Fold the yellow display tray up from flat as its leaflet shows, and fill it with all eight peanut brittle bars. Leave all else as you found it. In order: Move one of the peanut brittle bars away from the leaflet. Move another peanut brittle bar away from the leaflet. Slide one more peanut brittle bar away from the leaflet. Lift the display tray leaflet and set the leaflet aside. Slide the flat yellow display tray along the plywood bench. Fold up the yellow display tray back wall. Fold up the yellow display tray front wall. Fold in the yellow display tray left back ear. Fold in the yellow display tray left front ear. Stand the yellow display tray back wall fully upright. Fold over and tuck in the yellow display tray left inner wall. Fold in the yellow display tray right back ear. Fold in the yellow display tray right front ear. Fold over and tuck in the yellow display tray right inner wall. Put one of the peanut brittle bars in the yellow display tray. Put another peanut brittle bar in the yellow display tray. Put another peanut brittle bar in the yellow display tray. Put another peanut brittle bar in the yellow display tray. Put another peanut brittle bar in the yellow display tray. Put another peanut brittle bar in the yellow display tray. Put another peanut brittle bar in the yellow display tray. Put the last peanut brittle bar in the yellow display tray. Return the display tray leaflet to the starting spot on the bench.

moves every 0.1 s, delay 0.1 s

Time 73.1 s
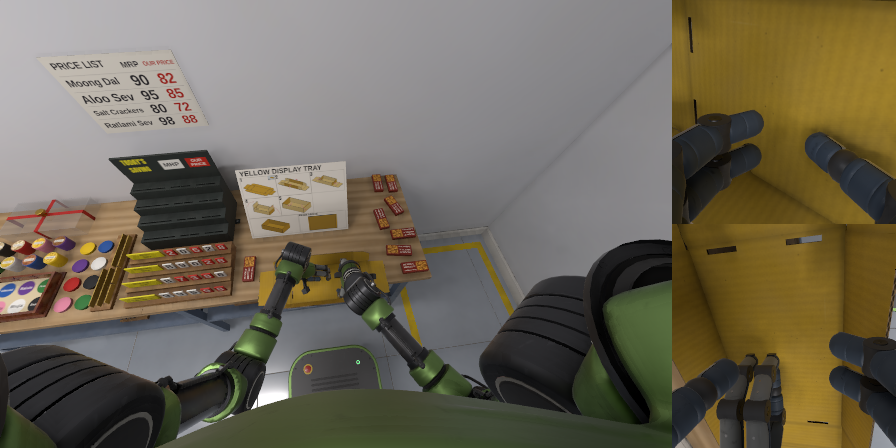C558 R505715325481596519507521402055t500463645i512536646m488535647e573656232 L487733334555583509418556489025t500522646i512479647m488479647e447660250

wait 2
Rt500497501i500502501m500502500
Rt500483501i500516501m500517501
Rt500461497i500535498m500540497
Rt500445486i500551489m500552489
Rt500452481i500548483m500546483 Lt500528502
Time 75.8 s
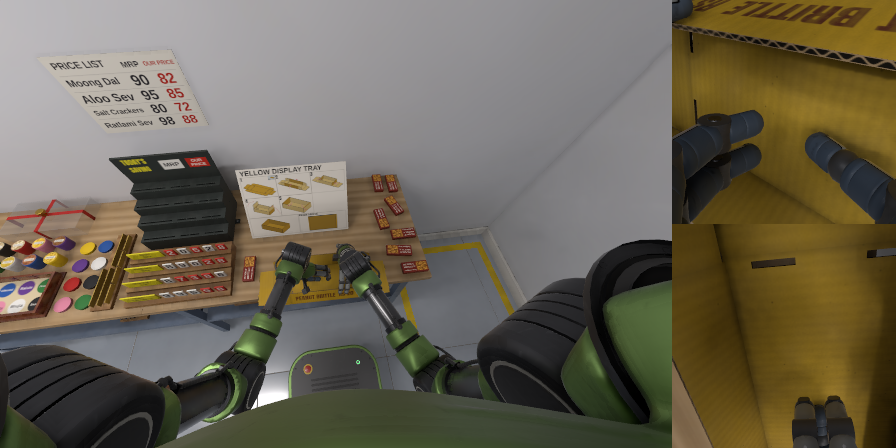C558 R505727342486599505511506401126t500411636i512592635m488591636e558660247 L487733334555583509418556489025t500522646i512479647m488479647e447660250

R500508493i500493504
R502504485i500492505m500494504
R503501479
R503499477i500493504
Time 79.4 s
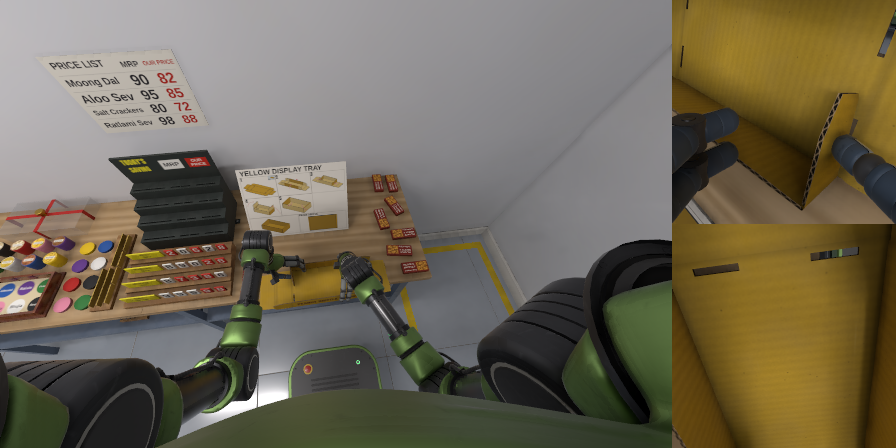C558 R506729332486599499512500401126t500416639i512583640m488583641e561659243 L462725336561579504425559471056t500538645i512464647m488464647e444659253

L528499526t500498500
Rt500499500m500501500 L520499528500497500500
L511499520t500498500
Ri500501500 L505499510501499500500
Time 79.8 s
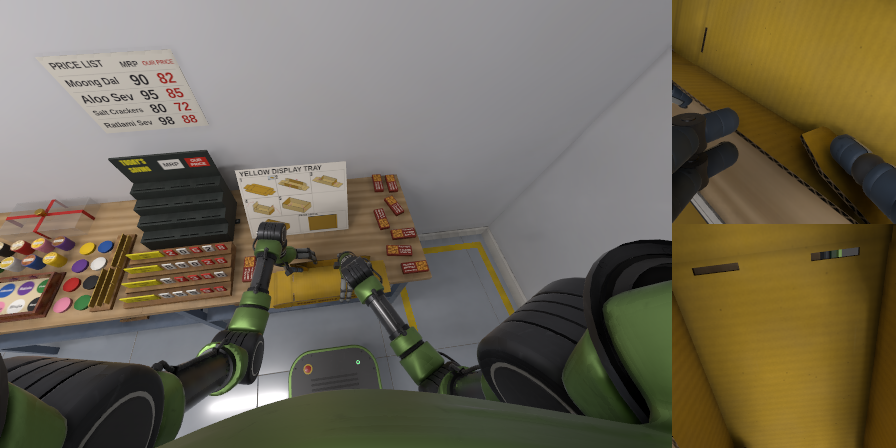C558 R506729332486599499511500401126t500412637i512586639m488586640e561659243 L473725344561579506427559466055t500537645i512464647m488464647e446658261

Rt500501501m500499500
hold
Ri500499500
Rt500502501 Lt500498500
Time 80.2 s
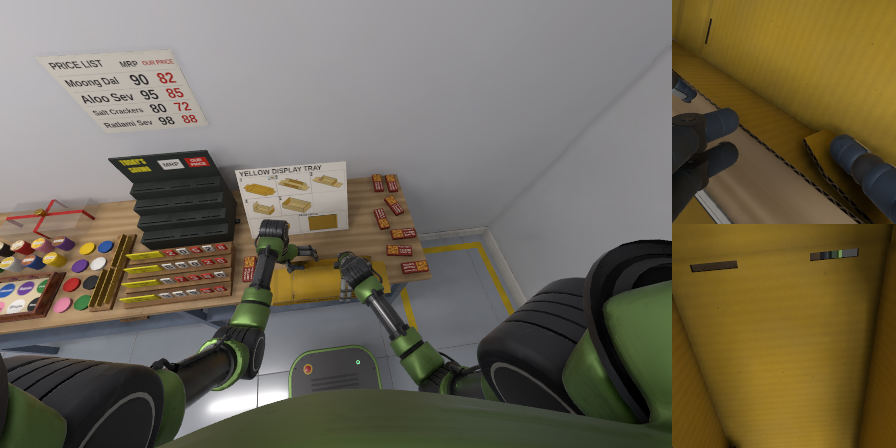C558 R506729332486599499511500401126t500410636i512587639m488586639e561659243 L474725346561579506427559465055t500537645i512464647m488464647e446657263

L496500494500501500500
L488500482501503500500
L477500469501505500500
L466499461501506500500
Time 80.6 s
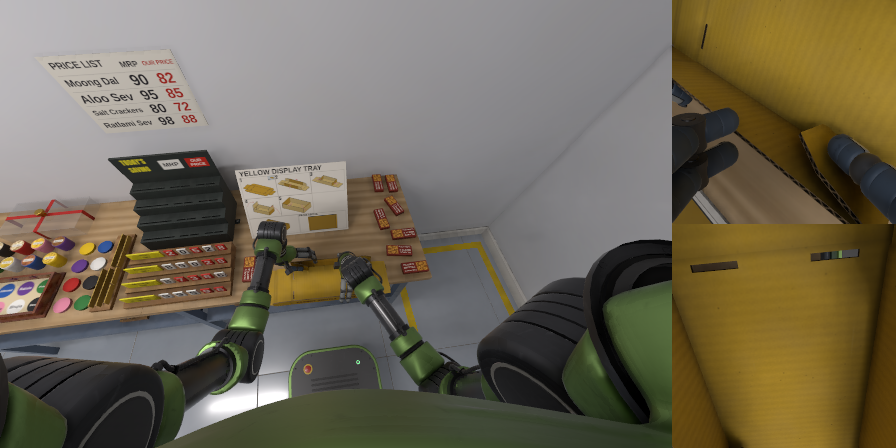C558 R506729332486599499511500401126t500410636i512587638m488586639e561659243 L471725343561579506427559467054t500536645i512464647m488464647e446658261

L458499458501506500500t500501500
L452499459501505500500
L450500460500504500500
L451500459499503500500t500501500
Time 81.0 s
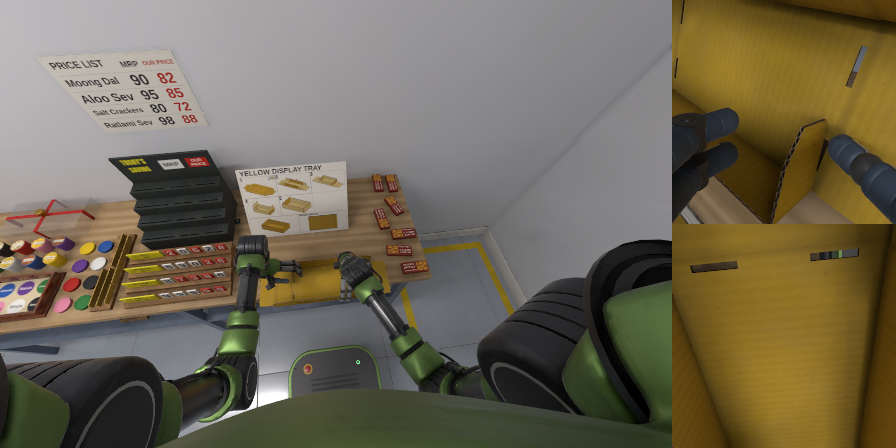C558 R506729332486599499511500401126t500410636i512587638m488586639e561659243 L458725330562579503425560472054t500536645i512464647m488464647e444660249

L456500456498503500500
L464500454497503500500
L476500452497503500500
L490500451497503500500
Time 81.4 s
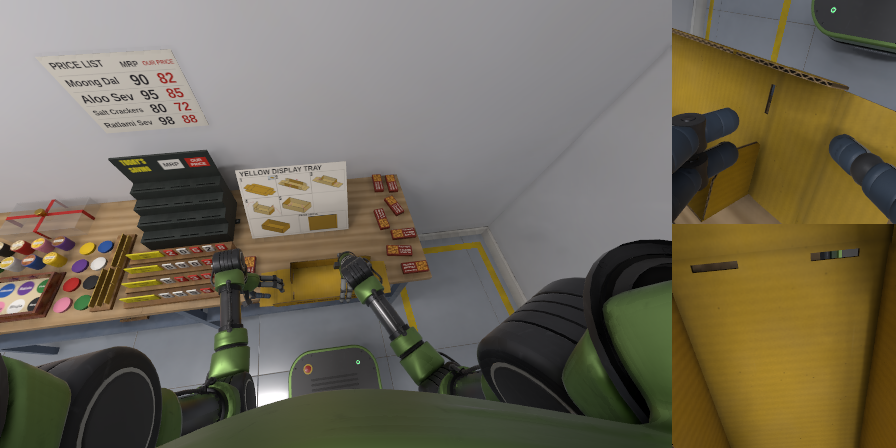C558 R506729332486599499511500401126t500410636i512587638m488586639e561659243 L443725315562578499424560474055t500537645i512464647m488464647e445660239

L507500457497502500500
L524500471
L534500489499501500500
L535500507501501500500
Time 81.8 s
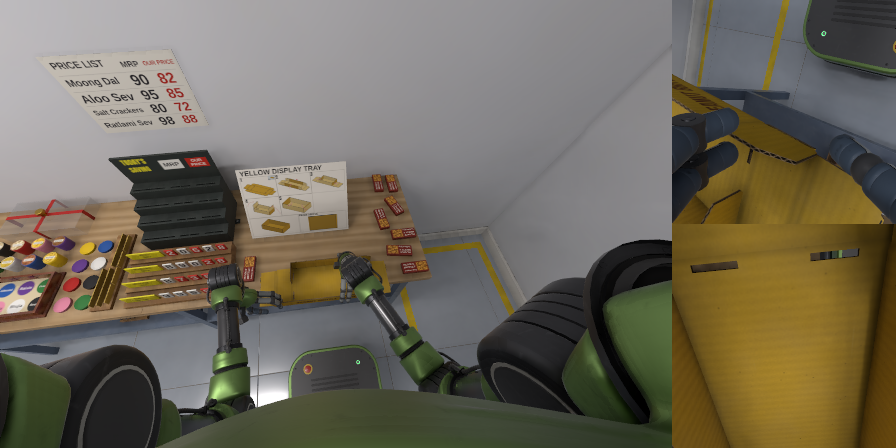C558 R506729332486599499512500401126t500410636i512587638m488586639e561659243 L445725303562578496424559474055t500537645i512464647m488464647e448659229

L528499522504503500500
L519499532508506500500
L514499536511509500500
L518499535514512499500
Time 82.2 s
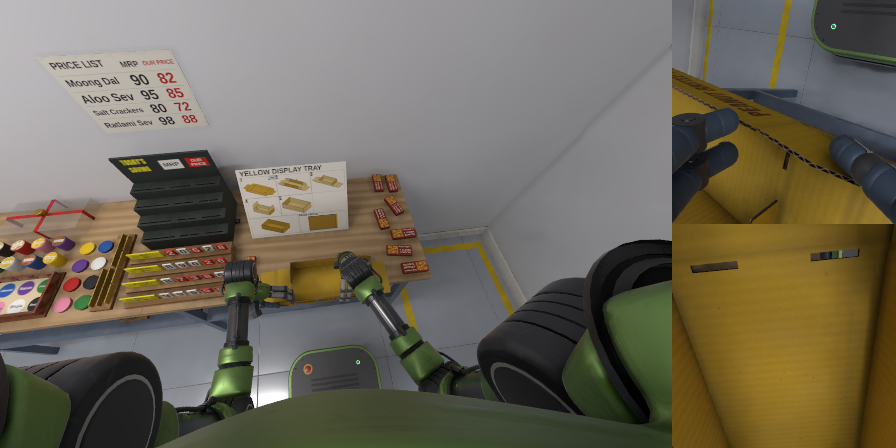C558 R506729332486599499512500401126t500410636i512587638m488586639e561659243 L454725308562579496423560478055t500537645i512464647m488464647e446660230

L526499529515514499500
L534499518514514500500
L539499506513514500500
L540499494511513500500
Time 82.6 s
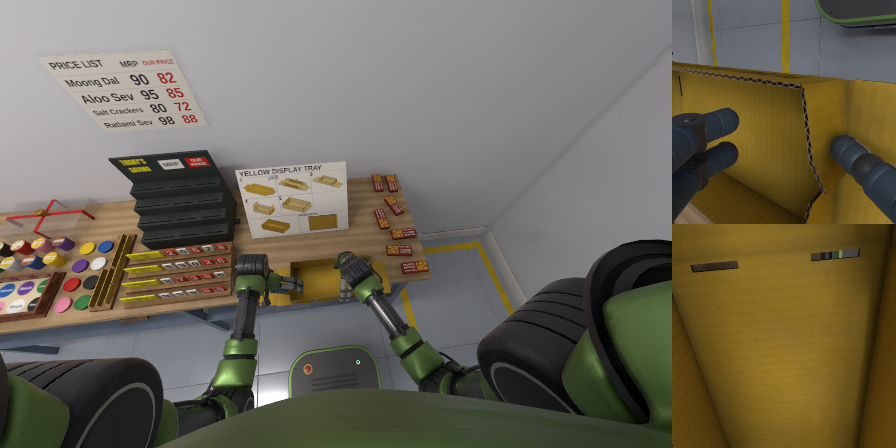C558 R506729332486599499511500401126t500410636i512587638m488586639e561659243 L463725319561579499421561502055t500538645i512464647m488464647e445660233

L537499484508511499500
L532500476504508499500t500499500
L523499476
R500500499 L513500482500502499500
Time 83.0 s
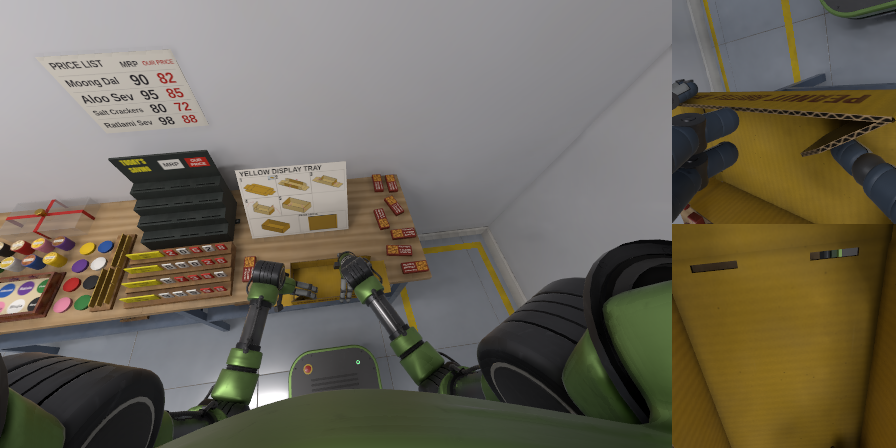C558 R506729332486599499512500401126t500410636i512587638m488586639e561659243 L474725315561579499422561516056t500538645i512464647m488464647e443659228

L501499495499499499500
L487500510498496500500t500498500
L474500521496493500500
L461500526494490500500
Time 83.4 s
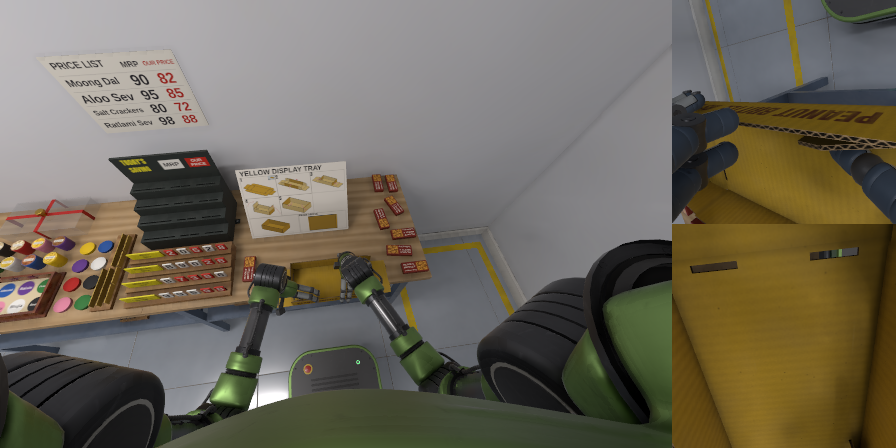C558 R506729332486599499512500401126t500410636i512587638m488586639e561659243 L475725314562579499422561514055t500537646i512464647m488464647e443659226

L452499522492487500500
L445500512490485499500t500501500
L443500498490485497500
L444501483490485494500
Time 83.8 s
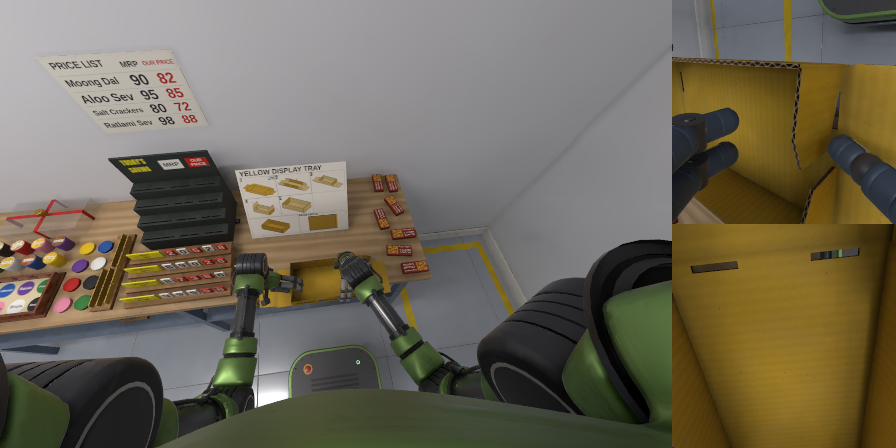C558 R506729332486599499512500401126t500410636i512587638m488586639e561659243 L459725320563578500422563497054t500536646i512464647m488464647e445660234

L447502471490486492500
L450503463491487490500
L453503461492488489500
L457503462493489489500
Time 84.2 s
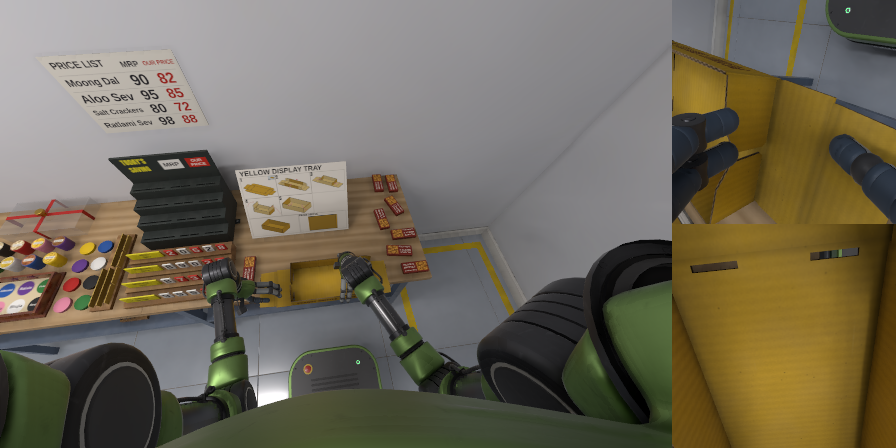C558 R506729332486599499512500401126t500410636i512587638m488586639e561659243 L441726311570571503431569478055t500537645i512464647m488464647e447660235

L466503469494491491500
L479502481
hold
hold
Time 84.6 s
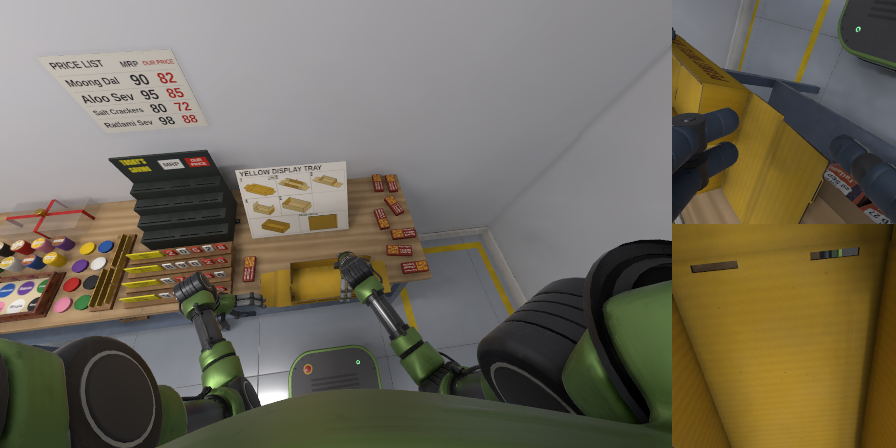C558 R506729332486599499512500401126t500410636i512587638m488586639e561659243 L431727302576564506441574468055t500537645i512464647m488464647e448660236

L500499498
hold
Rt500504502i500498501 L501501499t500497500i500504500m500504500
Rt500507504i500496502m500497502 L502512502498499500500t500495500i500505500m500505500
L505525505497498500500t500495500i500505500m500505500
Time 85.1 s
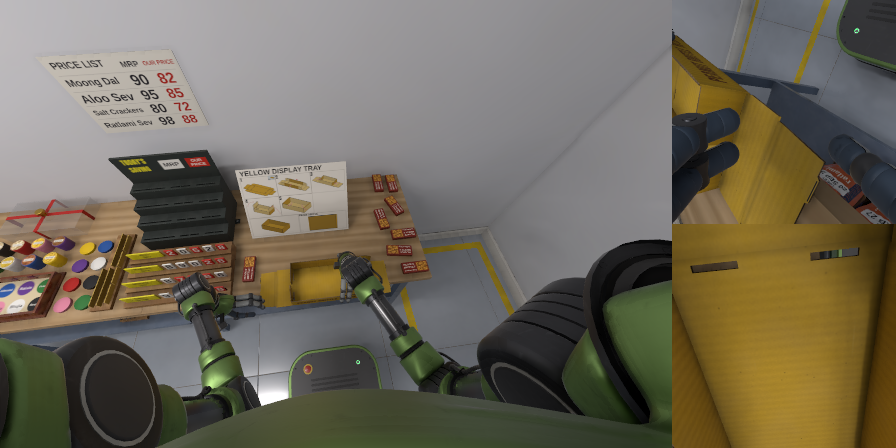C558 R506729332486599499512500401126t500411636i512587638m488586639e561659243 L431727302576564506441573467054t500536646i512465647m488465647e448660236

Rm500496502 L508532511496497500500t500495500i500505500m500505500
L512531516497497500500t500495500i500505500m500506500
L514517521t500497499i500502499m500502499
Rm500498501 L515501523500500500500t500489497i500509498m500509498
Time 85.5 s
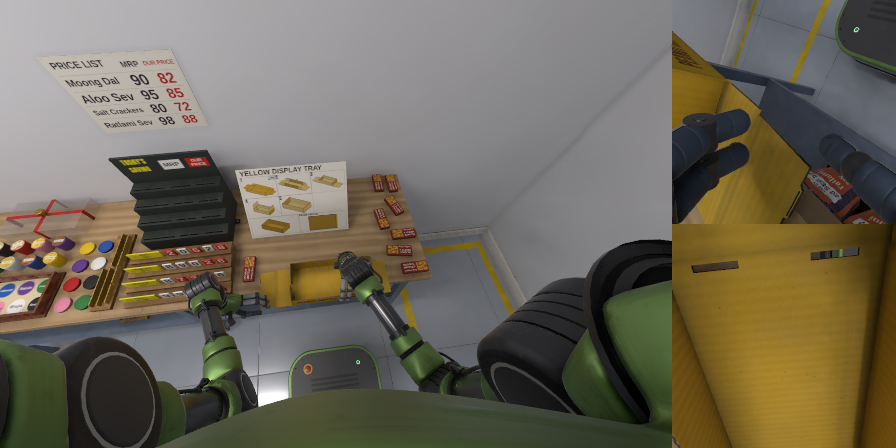C558 R506729332486599499512501401126t500414638i512585639m488584640e561659243 L434737306576564505442572463040t500530646i512472647m488472647e445660240

R500502499 L513484520503502501500t500497499i500503499m500503499
R500504499 L511472516506505501500t500491498i500507499m500508499
R500506499 L512464515509507501500t500504502i500498501m500498501
R501507498 L513461518511509500500i500497501m500497501
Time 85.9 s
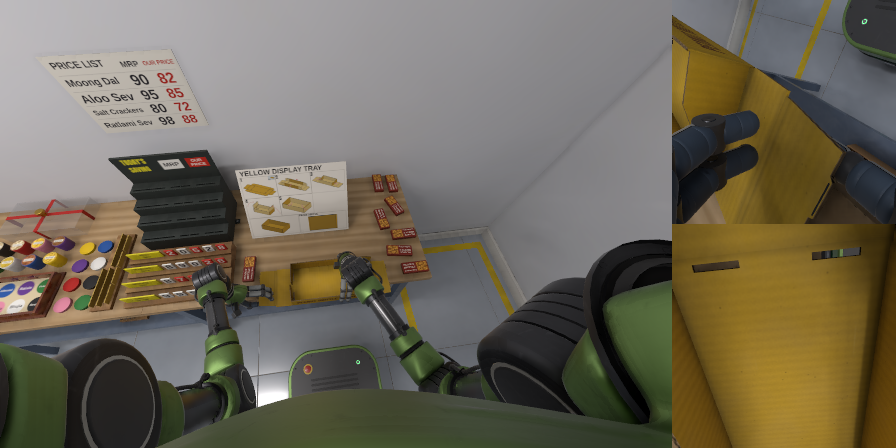C558 R506729333486599499512501401126t500414638i512585639m488584640e561659243 L438732313576565505440573467027t500523644i512478645m488478645e444660242

L516460521512510500500t500506502
R501506498m500499501 L517461523512510500500
L522463523510509500500
L528465521509507500500t500498500
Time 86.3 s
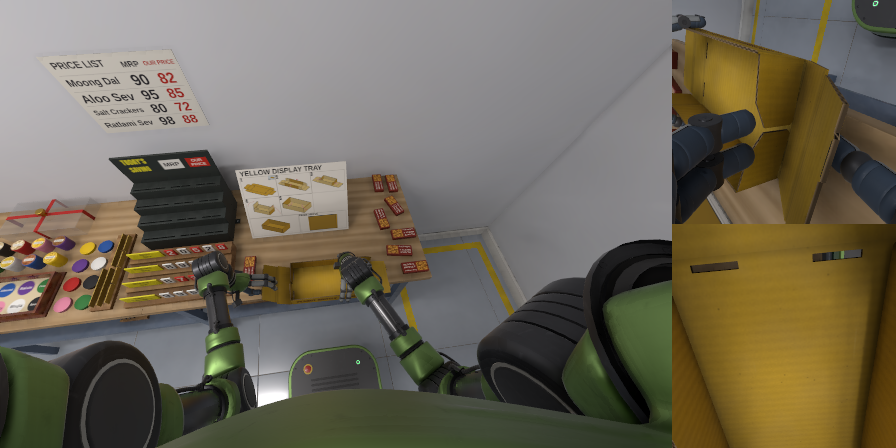C558 R506730333486599500511501401126t500413638i512586639m488585640e561659244 L443719320576565505437576484039t500531646i512474646m488475646e445660241

L533469516506505500500t500497499
L537474511t500496499
L539481507501501500500t500496499
L540487505500500501500t500496499
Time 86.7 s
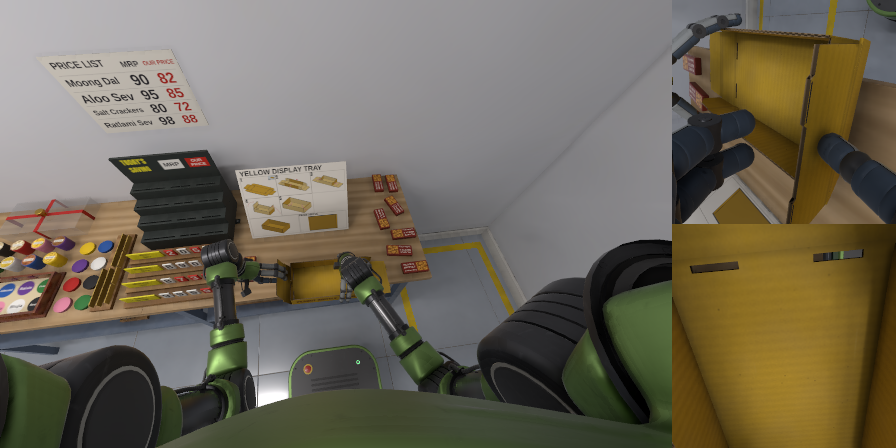C558 R506730333486599499511501401126t500413638i512586639m488586639e561659243 L453709325576565505436576492037t500529646i512474646m488474646e445660241

L540495504500499503500
L539503504500499505500t500497500
L536513503500499507500t500497500
L533520503500500507500
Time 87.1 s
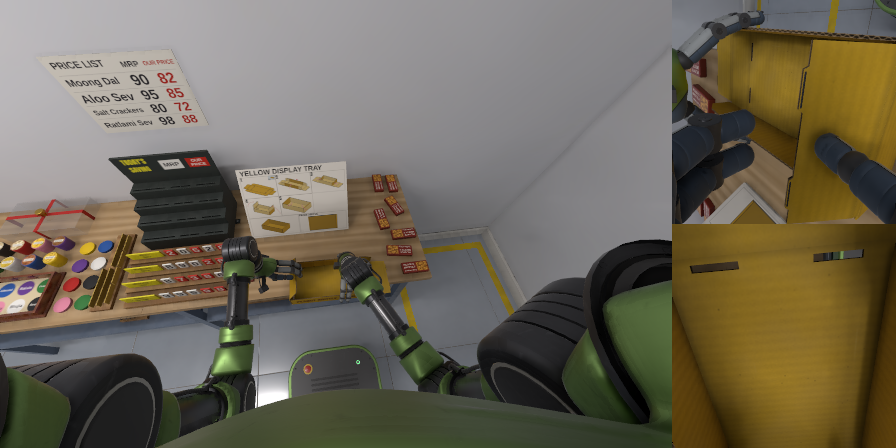C558 R506730333486599499511501401126t500413638i512586639m488586640e561659244 L464708327574567506433574491036t500528645i512474646m488474646e445660240

L527527502500500507500
L519528501500500506500
L506511500500500502500
L491488498500500497500t500502500
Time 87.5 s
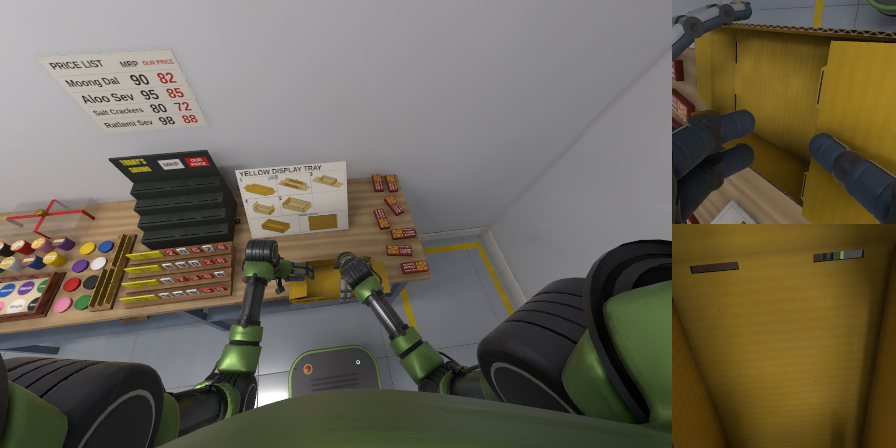C558 R506730333486599499511501401126t500413638i512586639m488586640e561659244 L474716328567574505427567491032t500524645i512474646m488474646e445660240

L472475496501500494500
L455473494501500494500t500504501
L443482492t500504501
L437492492500500500500
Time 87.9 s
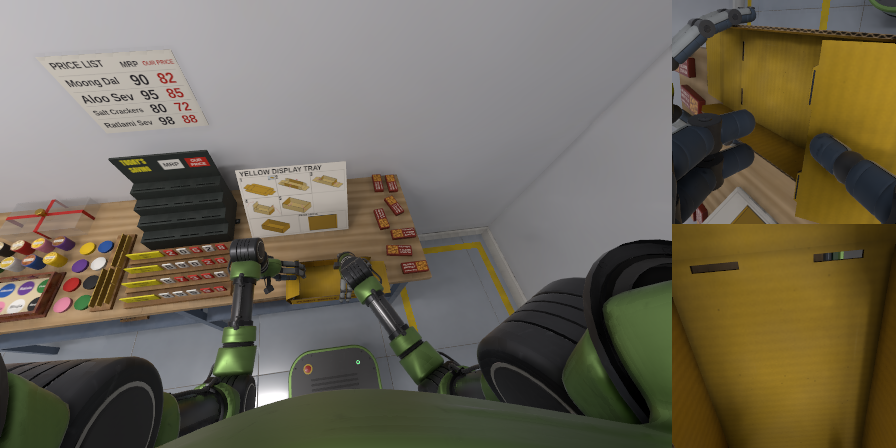C558 R506730333486599499511501401126t500413638i512586639m488586640e561659244 L464710327571570506430571491033t500525645i512474646m488474646e445660239

L435504491499500503500t500503500
L436512492499501505500t500502500
L442520492499501505500t500499500
Ri500496502m500499500 L451524493498501505500t500499500
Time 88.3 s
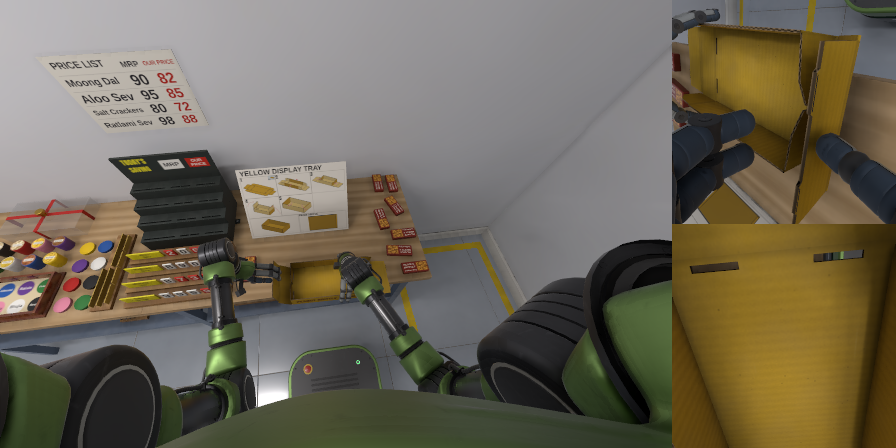C558 R506730333486599499511501401126t500413638i512586639m488586640e561659244 L443711325570572505429570491037t500529646i512474646m488474646e445660241

L467519495
hold
Ri500497502m500499501 L494504498
hold
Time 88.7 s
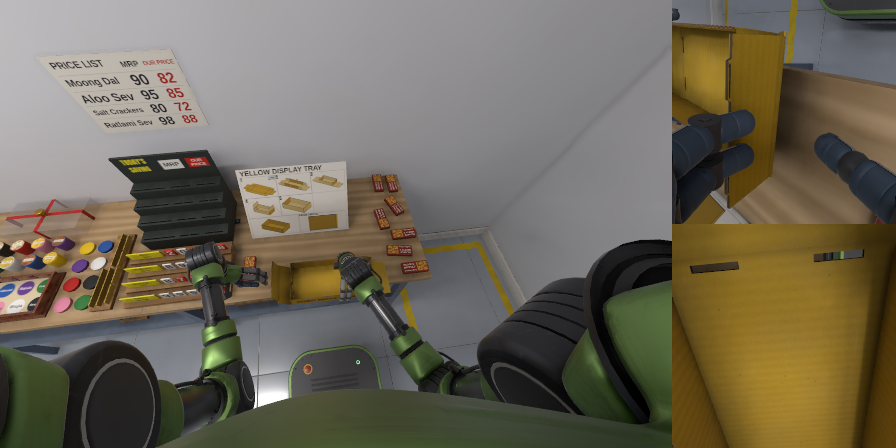C558 R506730333486599499511501401126t500413638i512585639m488585639e561659243 L433717323568574504427568491036t500528646i512474646m488474646e443660244

hold
hold
L502514501501501501500
L504527502
L515530503
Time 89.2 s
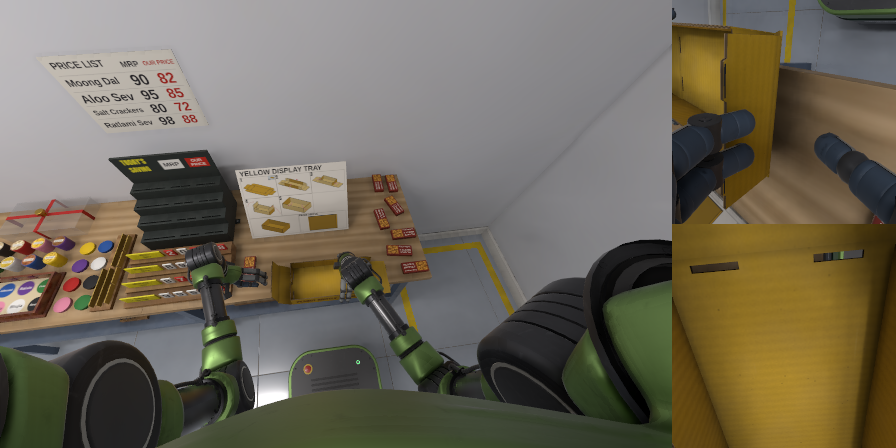C558 R506730333486599499511501401126t500413638i512586639m488586639e561659243 L433717323567574504426567491036t500528646i512474646m488474646e443660244

L525522504
L535508504
L540497503
L541491503500500502500
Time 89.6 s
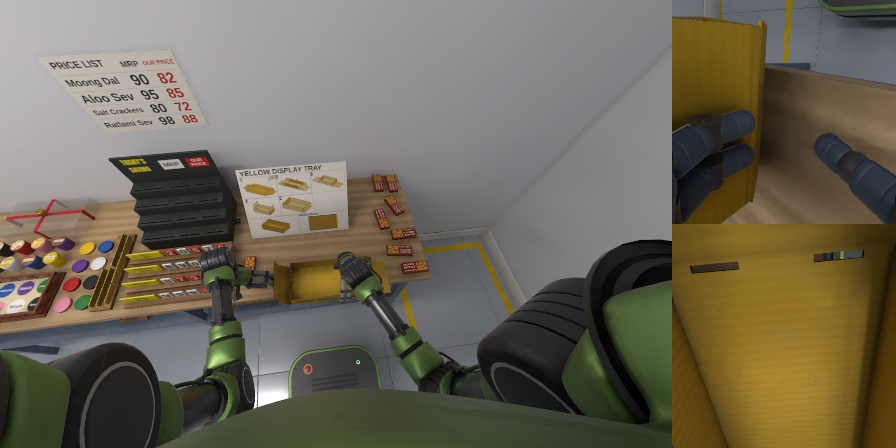C558 R506730333486599499511501401126t500413638i512586639m488586639e561659243 L438726324567575503426567492036t500528646i512474646m488475646e444660243

L539490503500500504500
L538493503501499510500
L536495502502498516500m500498501
L530499501502497525500
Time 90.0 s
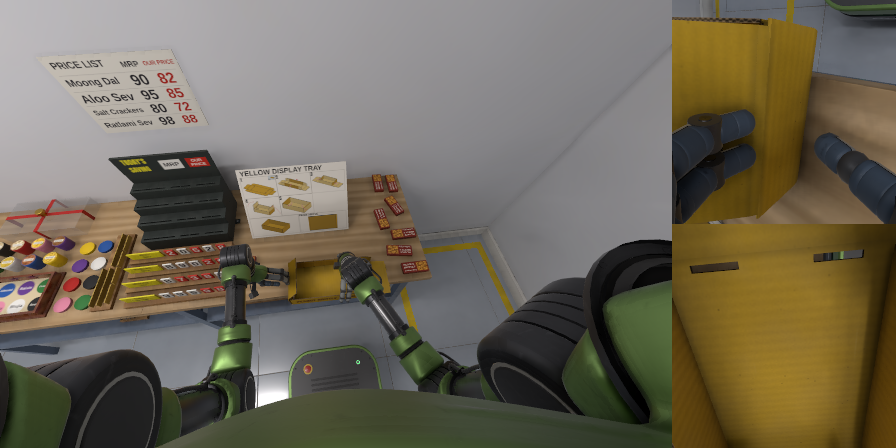C558 R506730333486599499511501401126t500413638i512586639m488586639e561659244 L452724326563578504423563491035t500528646i512474646m488476646e445660241

L525504500503497532500m500495502
L519512500504497536500m500495501
L514519500505497537500m500495501
L510524500505498534500m500498501
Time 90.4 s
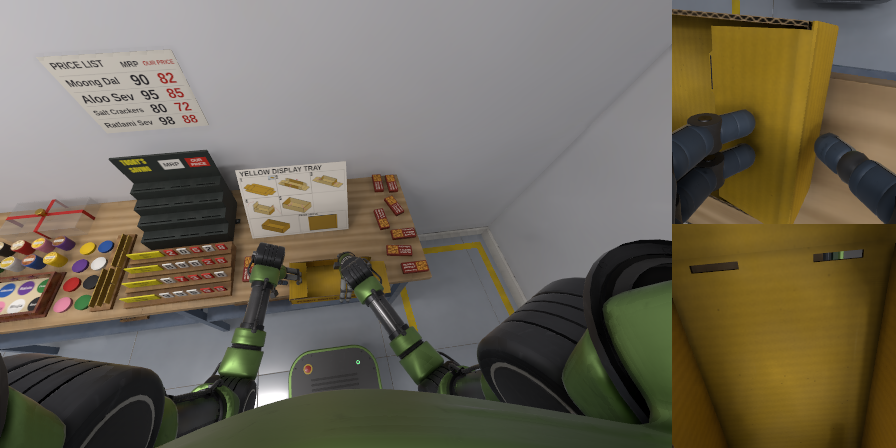C558 R506730333486599499511501401126t500413638i512586639m488586639e561659244 L460725327534594508407535490036t500528646i512474646m488474647e445660239

L507524500504499529500m500501500
L504518500502500519500
L502510500501500510500
L500504499t500499500i500502501
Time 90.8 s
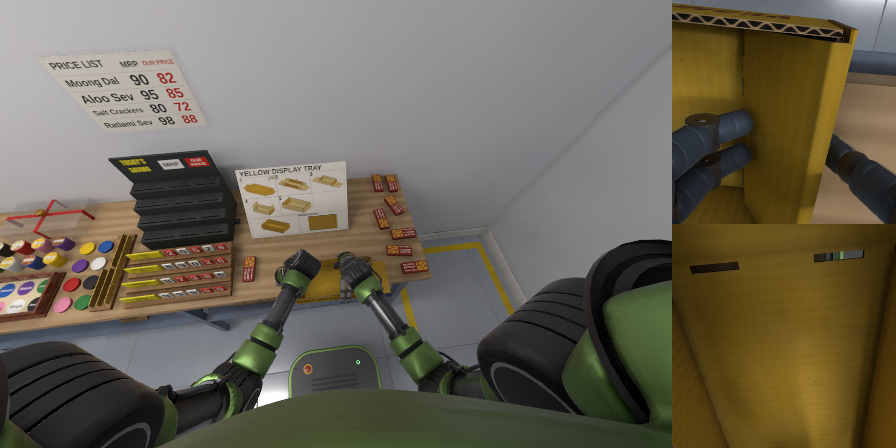C558 R506730333486599499511501401126t500413638i512586639m488586639e561659244 L462732327501599512401503489037t500528646i512473646m488473647e446660244

hold
hold
hold
hold
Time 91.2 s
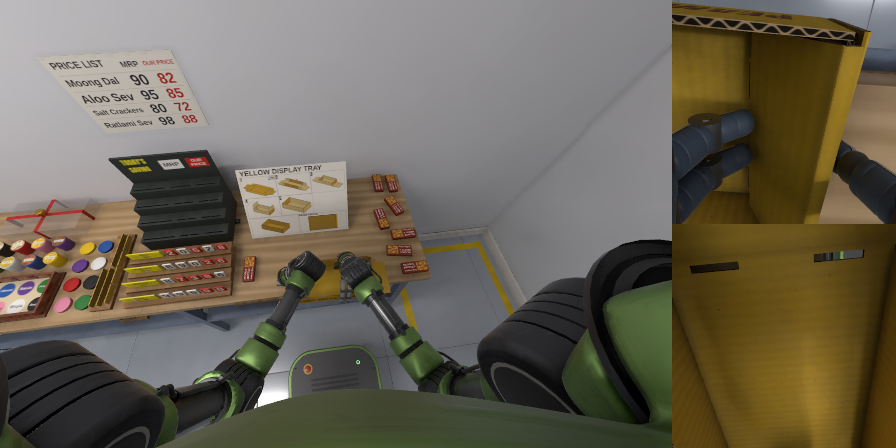C558 R506730333486599499511501401126t500413638i512586639m488586639e561659244 L462733327498599513401499489037t500528646i512474647m488473647e447660244

Rt500503501i500498501m500499500 L498502498i500501500m500505500
Rt500499500i500500501m500500501 L497503497
Rt500498499i500502499m500502499 L496505497500500501500m500505500
Rt500498498i500503498m500503498 L497505498500500502500t500494499i500505499m500504499
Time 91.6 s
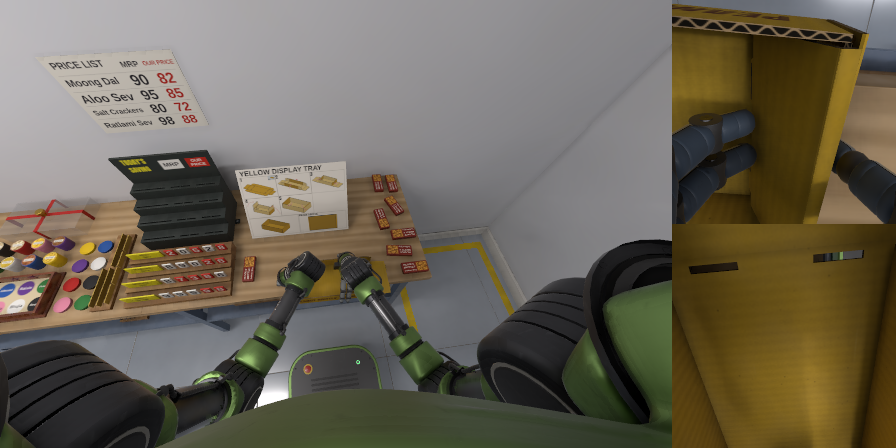C558 R506730333486599499511500401126t500411636i512587638m488587639e561659244 L462733327498599512401499489034t500527646i512474647m488476647e447660244

Rt500498498i500503497m500503497 L498504499500500503500
R500501499 L498502499t500494499i500506499m500504499
L499501499500500502500t500495499i500506499m500505499
Rm500501499 L499501499t500494499i500506499m500506499
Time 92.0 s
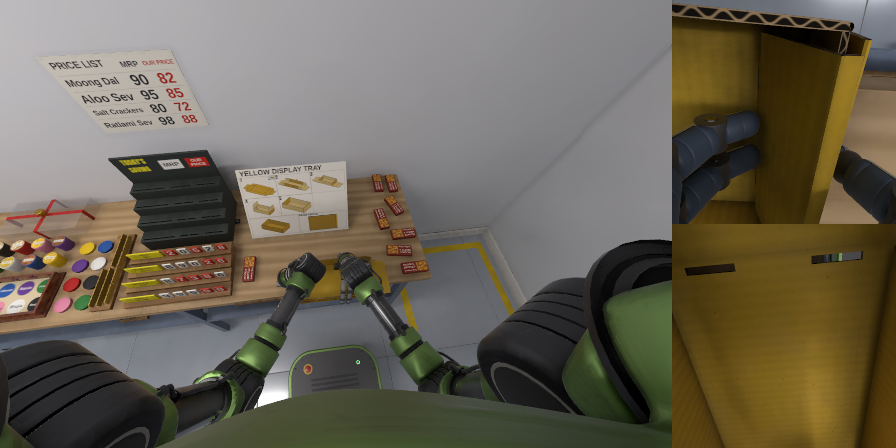C558 R506731332487599499511500401126t500408634i512591635m488590636e561659243 L461734326495599512401497489027t500523645i512478646m488479646e447660244

L499501499500500500500t500494498i500507498m500506498
L498500499500500498500t500493498i500507498m500506498
L498500499500500497500t500492498m500506499
Ri500499501 L498500499500500497500i500506499m500506499
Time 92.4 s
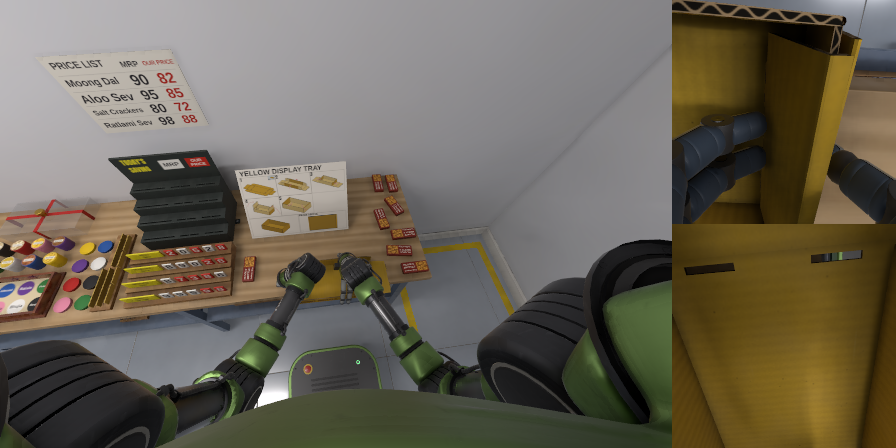C558 R506731332486599499512500401126t500408634i512591635m488591636e561659243 L460735326496599512401497489019t500519644i512482646m488483645e447660244

L498500499500500496500t500492498i500506499m500506499
Ri500498501 L499499499501500496500t500492498i500507499m500507498
L499499499501500496500t500491497i500507498m500508498
L498499499501500496500t500491497i500507498m500508498
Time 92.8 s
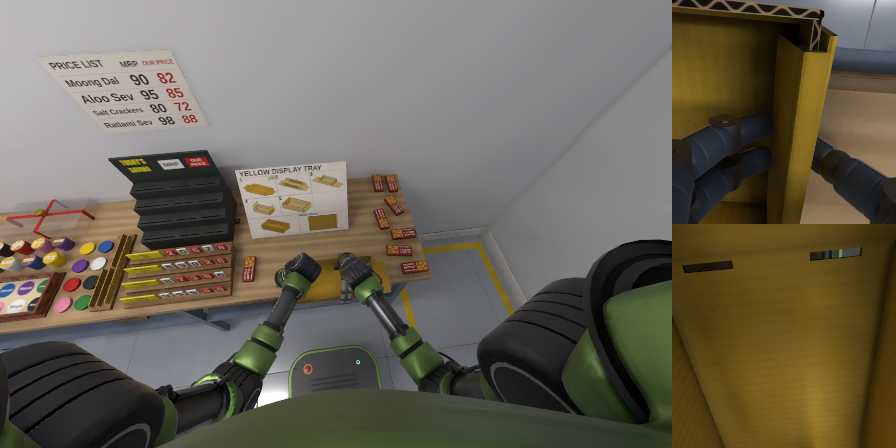C558 R506731332486599499512500401126t500407634i512591635m488591635e561659243 L460735326499599512401501489012t500515644i512486645m488486645e446660243

Rt500501501i500498501 L498499499500500496500t500490496i500507497m500508497
L498499499500500496500t500490496i500508497m500509497
L499499499500500497500t500490497m500509497
Rt500502501 L499500499501500497500t500490497i500507498m500509497
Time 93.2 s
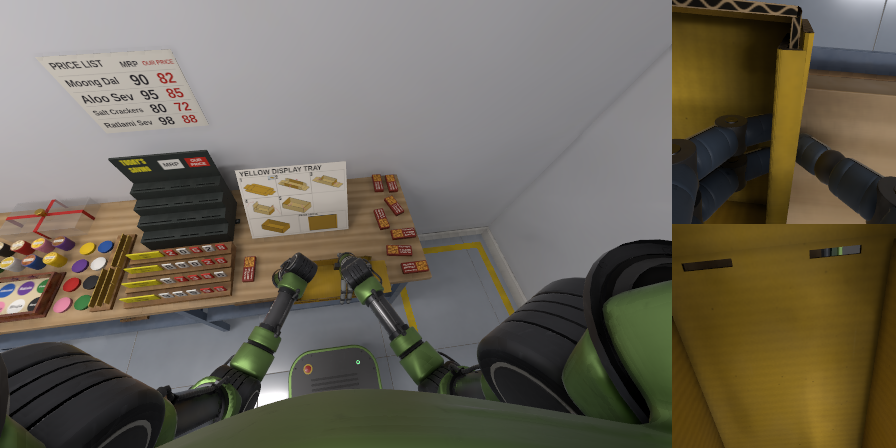C558 R506731332486599499512500401126t500407634i512590635m488591635e561659243 L459735326505599513401506489004t500512642i512490644m488490645e445660242

L498500499501500497500t500489496i500508497m500510496
Rt500502501 L498500499501500497500t500488495i500510496m500512495
Lt500487495i500511496m500513495
L498499499t500487494i500512495m500514494
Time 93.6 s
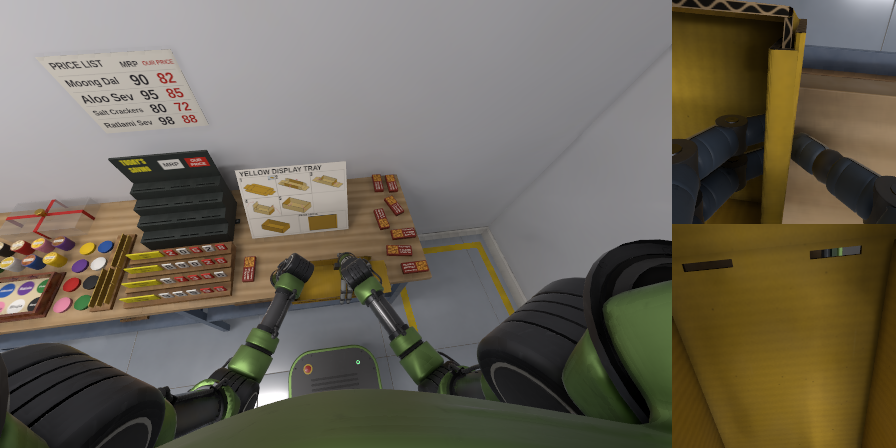C558 R506731332486599499512500401126t500408634i512590635m488591635e561659243 L459735326507599514401509489004t500511643i512489645m488490645e445660240

Ri500499502 L499499499t500486494i500513495m500515493
hold
Lt500485493i500515494m500517492
Ri500497502
Lt500483492i500516493m500518492
Ri500496502
R500500499500500500500 Lt500491496i500508497m500510496
Lt500501500i500501500m500500499
Lt500502500i500499500m500499500
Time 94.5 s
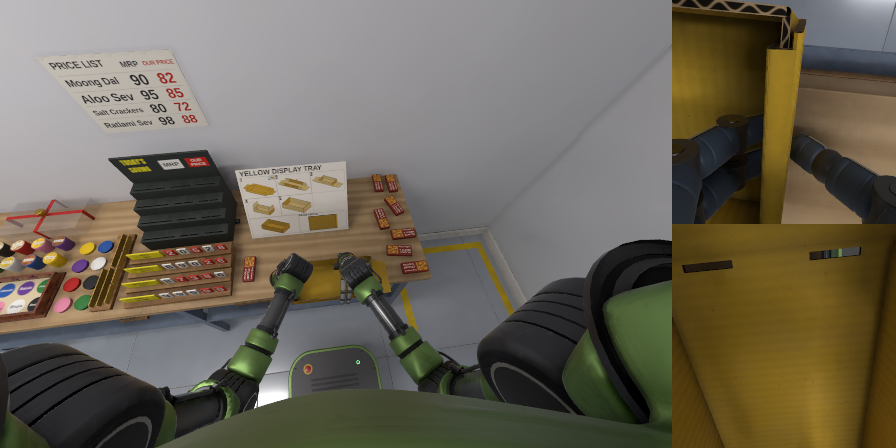C558 R506731332487599498512500401126t500408634i512591636m488591635e561659244 L459735326508599514401510489004t500510643i512489646m488489646e445660240

Lt500503500i500497500m500498500
Lt500503500i500497500m500497500
Ri500497501 Lt500506501i500493500m500493500
Lt500506501i500493500m500492500
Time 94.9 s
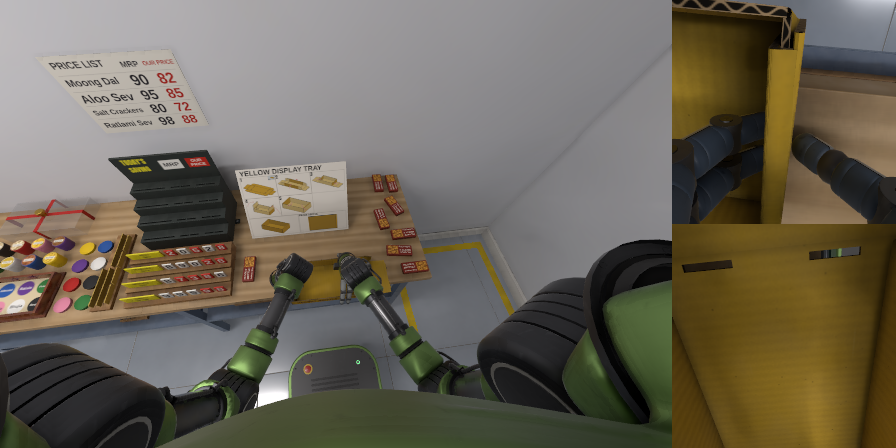C558 R506731332487599498512500401126t500408634i512590636m488591635e561659244 L459735326508599514401510489012t500514643i512485646m488485646e445660240

Lt500506502i500493500m500493500
Li500495500m500495500
Rt500501501 Lt500503501
Rt500501502 L500493499499500500500
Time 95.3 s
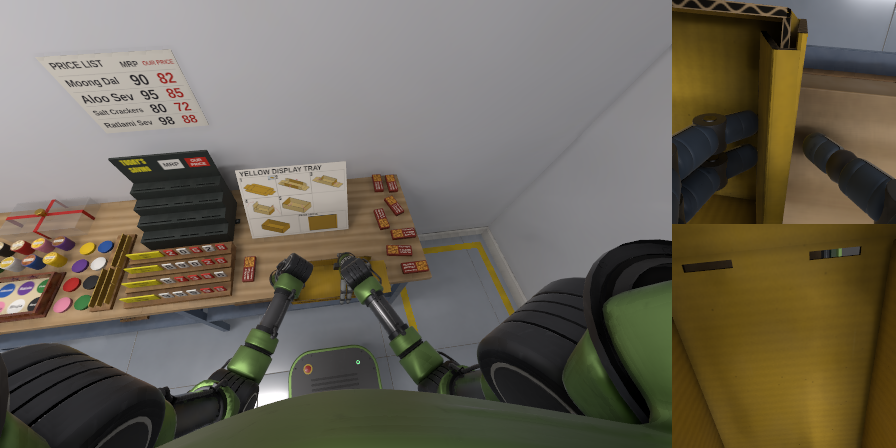C558 R506731332487599498512500401126t500408634i512589636m488591635e561659244 L459735326508599514401510489026t500520645i512477646m488477646e445660240

Rt500502502 L500480499497500500500i500501500
Ri500499502 L499467500495500499500i500502500m500501500
Ri500499501 L498460500494501495500i500504500m500503500
L492463499493501492500i500505500
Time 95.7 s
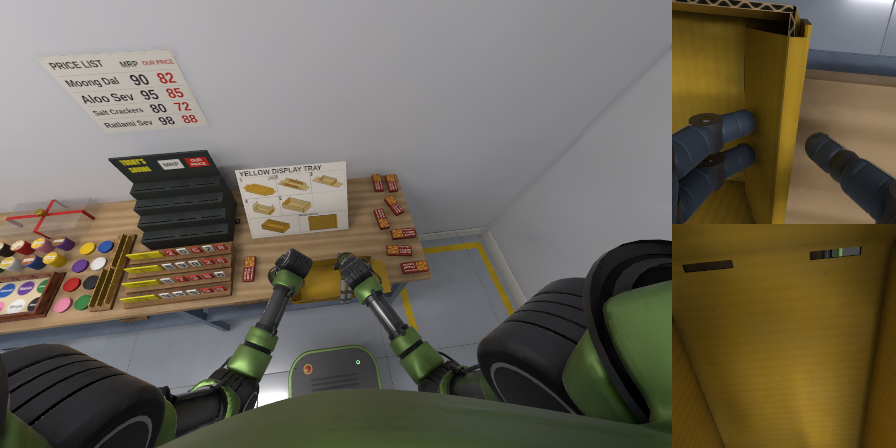C558 R506731332487599499512500401126t500408635i512590636m488591635e561659243 L459728326509599510401510489029t500522645i512474647m488475647e445660240

Rt500502501 L485474498493501490500m500503500
L483488498495501492500i500504499
L488502499497501495500i500501500
L495510499
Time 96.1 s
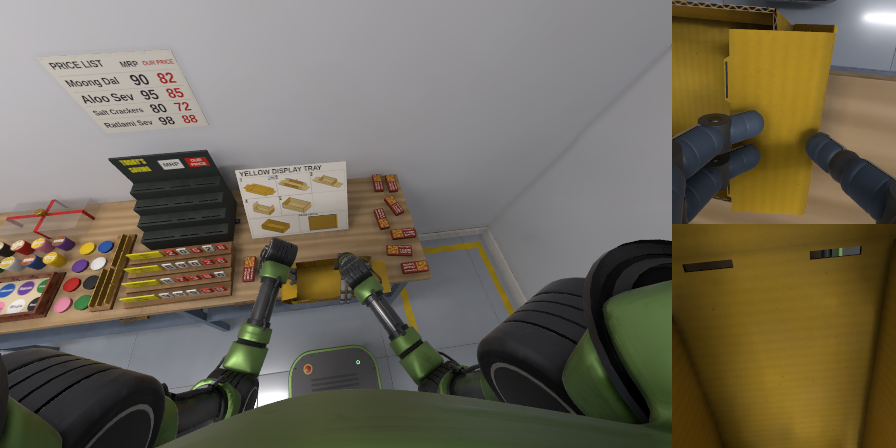C558 R506731332487599499512500401126t500408635i512590636m488591635e561659243 L455720326519598503402519489025t500522645i512480646m488479646e445660241

L499513499
L500512499
Rt500502500i500499501 L500513499
L500514499i500499501
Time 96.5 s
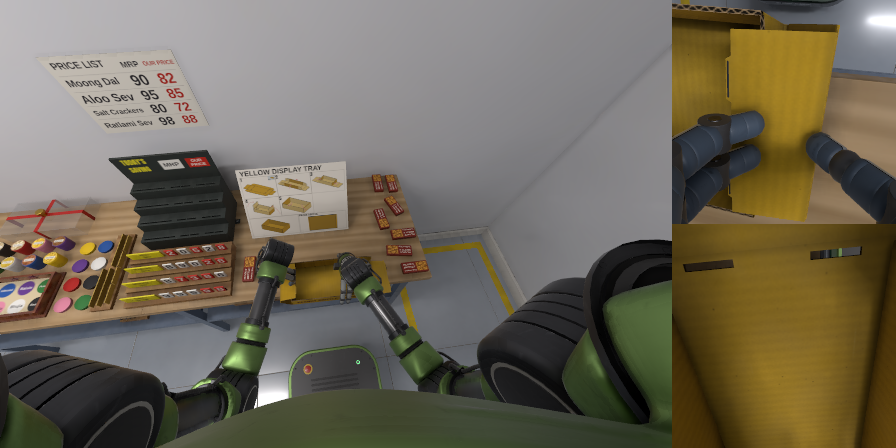C558 R506731332487599499512500401126t500408635i512589636m488591635e561659244 L454722326520598502403521489025t500522645i512480646m488479646e445660242

Rt500501500i500501499 L500514499
Lt500498500i500501501
Lt500494499i500504500m500504500
Lt500489496i500508498m500508498
Rt500500501 Lt500487496i500510498m500510498
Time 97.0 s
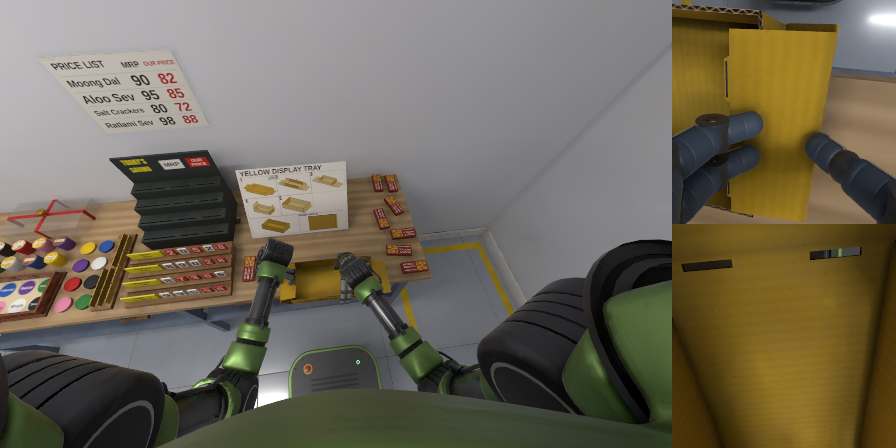C558 R506731333486599498512500401126t500409634i512590636m488591635e560660245 L453723327521598503403521490026t500522645i512479645m488478646e445660242

R500500501t500499500i500498502m500496503 L501511499500499501500t500487496
Rt500499500i500497503m500495504 L501500499502499498500t500493498i500503500m500504500
Rm500495504 L499489498505499495500t500504501i500493502m500494502
Ri500501499m500499500 L489485498504499485500t500512502i500486503m500486503
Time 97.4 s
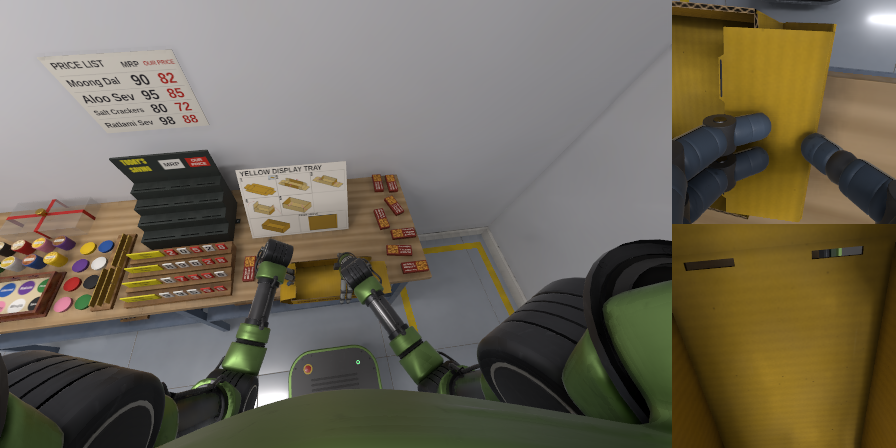C558 R506731333487599498511500401126t500407634i512590636m488589637e561660244 L453723327521598503403521489018t500519644i512484644m488484644e445660242

Rt500506504i500498501m500497501 L478486497503500476500t500514502i500486502m500487502
Rt500507504i500497501 L473498497500502467500t500509501i500491501
Ri500497502 L475511497499504463500
Rt500503502i500497502m500497502 L481520499499505463500i500499500
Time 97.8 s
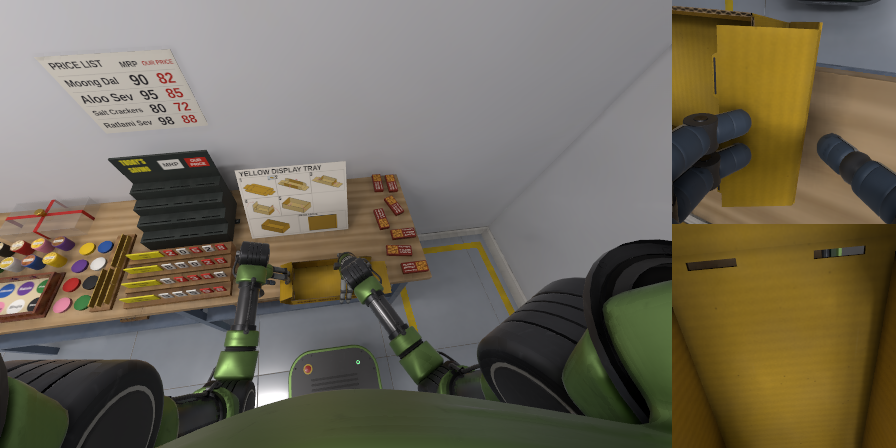C558 R506730332486599498512500401126t500409635i512589636m488587638e561659244 L448720325543590506411543490041t500530645i512471646m488472647e445660237

L487523500499504467500
L493517500499503478500
Ri500497502 L497509500500501489500
Rm500497502
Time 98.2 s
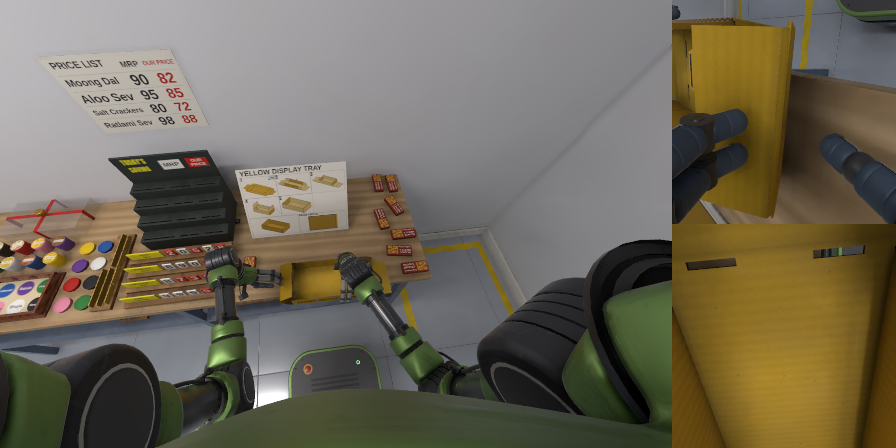C558 R506730332487599498512500401126t500410636i512588637m488587638e561659243 L444726325574567502433574493043t500531645i512470646m488471647e443660245

hold
Rt500503502 L501500499500500500500
hold
hold
